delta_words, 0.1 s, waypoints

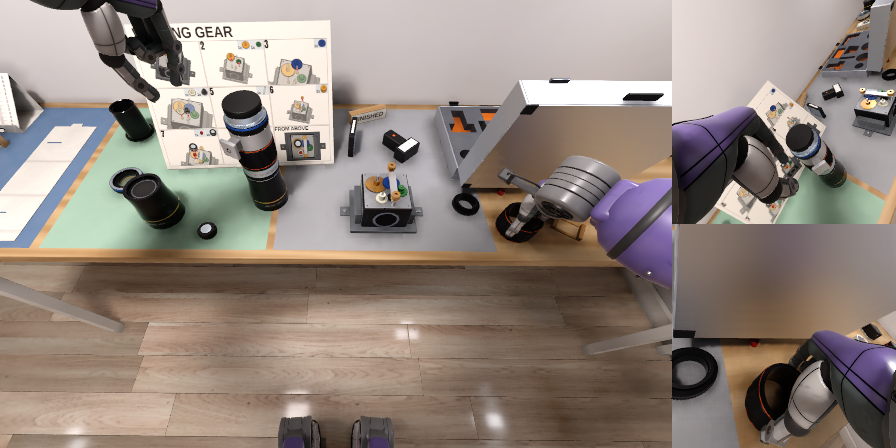R 389 489 329, 1 100 -1, 71 0 70, 49, tips 15 3 125, 15 91 126, 6 44 74, -10 40 66. L -220 201 343, 0 100 0, -50 0 -87, 11, tips 15 -28 124, 15 -65 126, 6 -44 74, -10 -40 66. Base. Head 0 57. Camera 524, 0 84 54, 100 0 0

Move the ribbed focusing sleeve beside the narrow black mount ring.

R right 0 tipaway 0 close 17t500508500i501489500m500500497r500500497 L right 0 open 1t500501500i500500500m500500499r500500500 B500500500 E504498
